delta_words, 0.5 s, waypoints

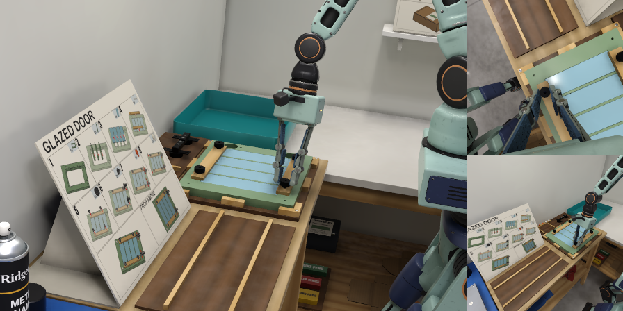R 175 626 1566, -8 97 -21, -92 0 39, 24. Base. Camera 1534, 3 35 93, 100 -9 0

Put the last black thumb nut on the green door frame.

R down 2 near 1 tipaway 5 ccw 24 tipleft 4 open 10 B500500500
